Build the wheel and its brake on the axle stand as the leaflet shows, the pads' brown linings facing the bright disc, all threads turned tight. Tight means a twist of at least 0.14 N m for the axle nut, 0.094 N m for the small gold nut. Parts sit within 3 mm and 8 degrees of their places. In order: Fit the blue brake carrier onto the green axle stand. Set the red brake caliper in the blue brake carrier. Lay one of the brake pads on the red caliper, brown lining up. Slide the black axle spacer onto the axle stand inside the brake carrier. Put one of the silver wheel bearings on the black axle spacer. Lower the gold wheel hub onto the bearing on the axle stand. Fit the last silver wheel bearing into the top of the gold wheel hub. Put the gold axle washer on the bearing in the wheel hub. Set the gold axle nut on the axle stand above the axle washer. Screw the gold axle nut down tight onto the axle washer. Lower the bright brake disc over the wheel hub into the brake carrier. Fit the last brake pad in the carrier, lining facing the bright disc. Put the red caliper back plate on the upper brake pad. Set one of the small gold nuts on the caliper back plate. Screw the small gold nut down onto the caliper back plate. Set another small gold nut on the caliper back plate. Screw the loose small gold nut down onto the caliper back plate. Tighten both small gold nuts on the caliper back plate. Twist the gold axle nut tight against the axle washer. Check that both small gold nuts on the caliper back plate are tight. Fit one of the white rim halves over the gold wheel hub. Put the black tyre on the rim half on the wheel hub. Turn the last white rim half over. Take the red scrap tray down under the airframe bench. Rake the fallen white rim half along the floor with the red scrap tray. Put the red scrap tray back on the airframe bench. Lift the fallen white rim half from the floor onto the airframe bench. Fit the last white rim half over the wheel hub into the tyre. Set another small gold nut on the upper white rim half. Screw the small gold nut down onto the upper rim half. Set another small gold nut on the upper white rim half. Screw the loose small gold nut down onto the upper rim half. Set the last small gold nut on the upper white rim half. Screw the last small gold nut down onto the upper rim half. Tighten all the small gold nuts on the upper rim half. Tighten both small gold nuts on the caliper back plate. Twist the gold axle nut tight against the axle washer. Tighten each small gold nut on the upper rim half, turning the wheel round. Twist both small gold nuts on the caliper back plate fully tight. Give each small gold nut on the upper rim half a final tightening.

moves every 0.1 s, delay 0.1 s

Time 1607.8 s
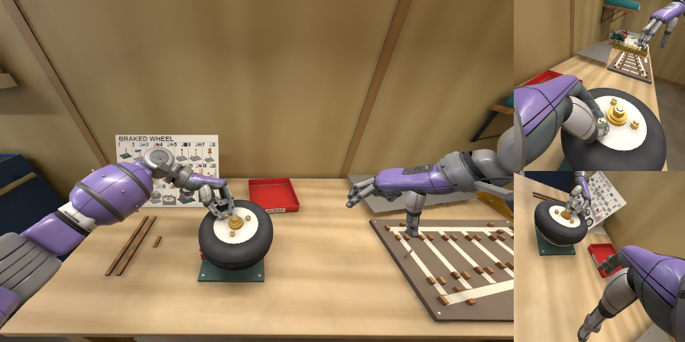C535 R568568314500600500429500571096t515488623i523606624m506606625r490540566e619558245 L479588334540573445419500441001t517464623i516440624m506457570r490460562e408562281 E500534

Lm500500497
Lt499492498i500504499m500500497r500499498
Lt499489497i501508498r500499498
Lm500499498
Lt499488496i501508497m500499498r500499498
Li501509497m500499498
Lr500499499
Lt500486495i502511496
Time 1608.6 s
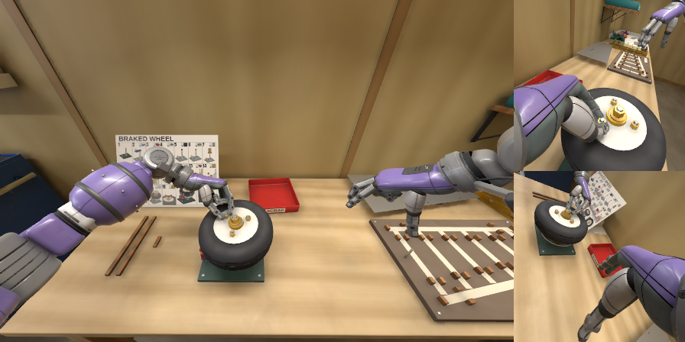C535 R568568314500600500429500571096t515488623i523606624m506606625r490540566e619558245 L479588334540573445419500441001t517464623i516441624m506455563r490458556e408562281 E500534

Lt501476490i503520492
Lt502472487i505524489
L500501499t502473487
Lt501479490i504519491
L500504498500501500500t500477489i504521490
L500504497t499478489
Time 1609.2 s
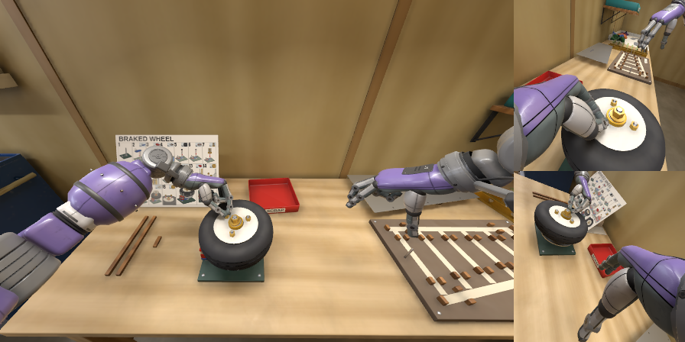C535 R568568314500600500429500571096t515488623i523606624m506606625r490540566e619558245 L479587334541573445420500441000t520457621i516444623m506455563r490457556e408561281 E500534

L499504496499502500500
L499504495i504522489
L500504495499502501500
L499504494500502501500
L499505494
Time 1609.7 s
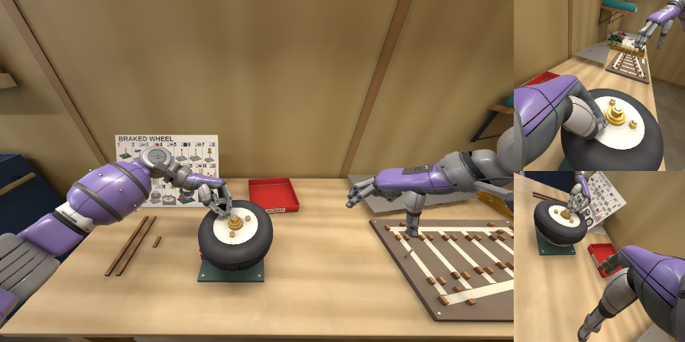C535 R568568314500600500429500571096t515488623i523606624m506606625r490540566e619558245 L479587333540573444418501442000t520455621i516443624m506455563r490457556e408561281 E500534

L499505494499502501500
L500505494
L500505494499502501500
hold
hold
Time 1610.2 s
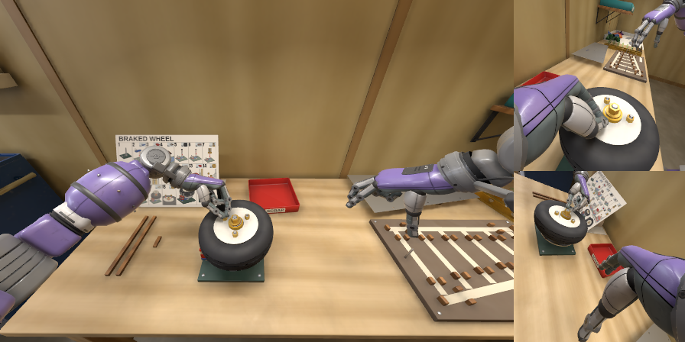C535 R568568314500600500429500571096t515488623i523606624m506606625r490540566e620558245 L478586331539573444417501444000t520455621i516442624m506455563r490457556e407561281 E500534

Lt499481490
Lt498487494i504518492m500500502r500500501
Lt496502500i501505498m500501505r500501505
Lt495514503i499495501m500501509r500501505
Lt495516504i496490503m500501508r500503507
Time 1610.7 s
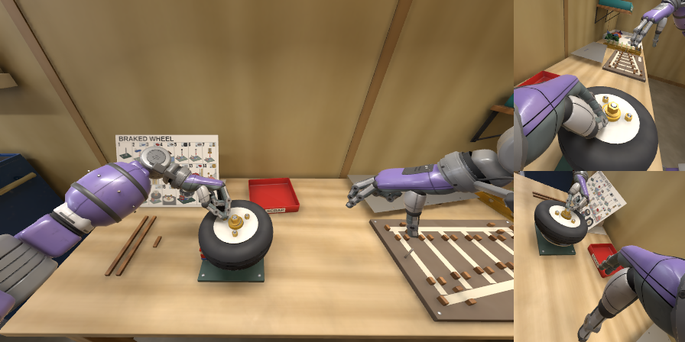C535 R568568314500600500429500571096t515488623i523606624m506606625r490540566e619558245 L478587331538573443417501445000t520455621i520446623m506456565r490458558e407562280 E500534

Li497488503m500500506r500501505
Lt499505501i497486504r500501504
Li496485504
Li495484504r500500501
Li495483503
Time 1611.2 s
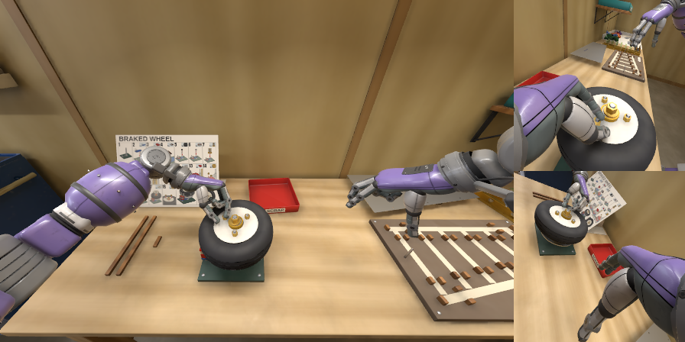C535 R568568314500600500429500571096t515488623i523606624m506606625r490540566e619558245 L478586331538573443417501445006t515470625i517443623m506456574r490460566e407562281 E500534

Li495482503
Li495481503
Li495480503
L501504500i498493500
Li498495500
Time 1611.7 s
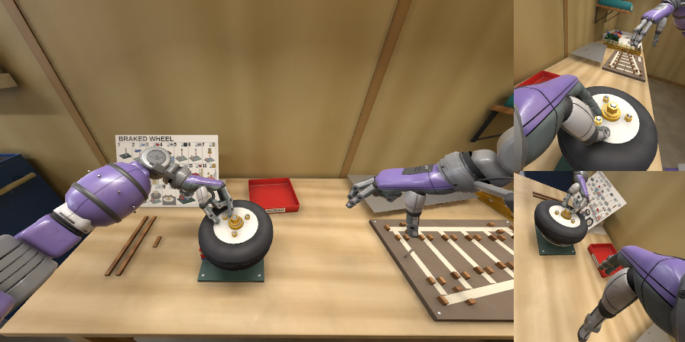C535 R568568314500600500429500571096t515488623i523606624m506606625r490540566e619558245 L478587331538573443417501445012t515471625i514430627m507456575r490460566e407562280 E500534

Li498498500
Li499501500
Li499502500
L500503500499498501500i499503500
L500503501499493501500i500503499
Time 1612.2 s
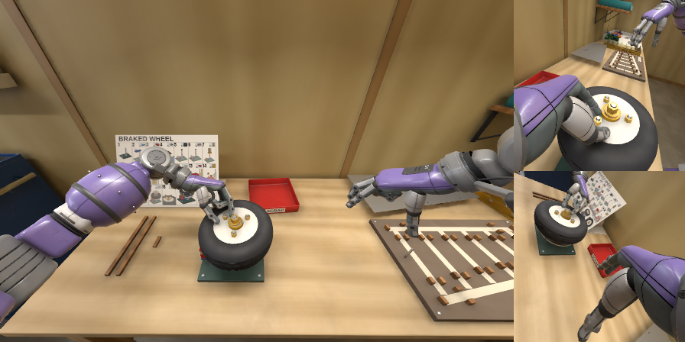C535 R568568314500600500429500571096t515488623i523606624m506606625r490540566e619558245 L478587331538573443417501445013t515471625i514430626m507456574r490460566e407562280 E500534

L500503501500489501500i500504499
L499503502500487501500
L500502503500487500500i499503500
L500503503500488500500
L500503502500491500500t498500499i499501499e491498493
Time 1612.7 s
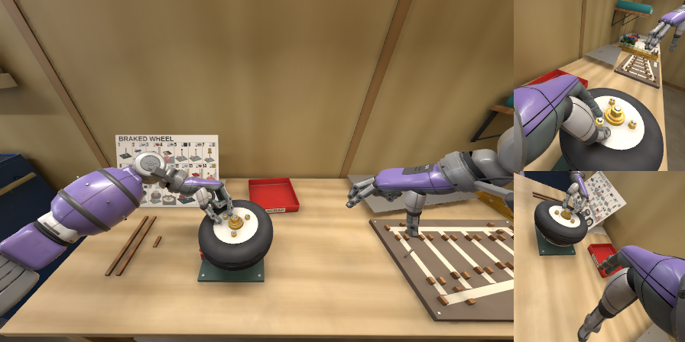C535 R568568314500600500429500571096t515488623i523606624m506606625r490540566e619558245 L479587332547573451428500431010t516471625i515436625m507456574r490460566e403563276 E500534

L500503501
Li499499500
Li499498500
Lt498495499i500502499m500500499r500500499
Lt499490498i501507498m500500497r500500497
L499502501t500485496i502512496
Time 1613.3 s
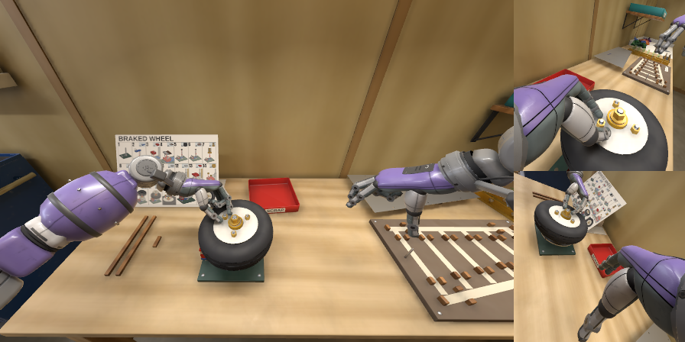C535 R568567314500600500429500571096t515488623i523606624m506606625r490540566e619558245 L479587332551573455433501425010t517471624i515438624m507456574r490460566e400562274 E500534

Li502510497m500500497r500500497
Lt498495499i500504499m500500497r500500497
Lt498499500i500500501m500500497r500500497
Lt498501500i500499500m500500497r500500497
Lt498501500i500498500m500500497r500499498
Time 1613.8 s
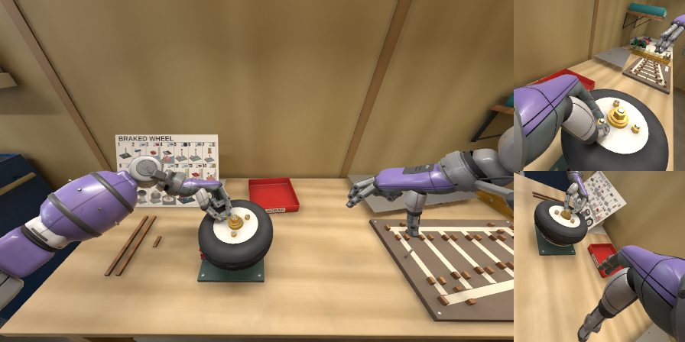C535 R568567314500600500429500571096t515488623i523606624m506606625r490540566e619558245 L479587333551573455433500425003t517466623i516441624m507456569r490460561e400562274 E500534

Lt498498500i500501500m500500499
L500501501t499493498i501506498m500500499r500499500
Lt499490497i501509497m500500498r500499499
Lm500500497r500499498
Lt499490497i501509498
Lm500499498r500499498
Lt499489497
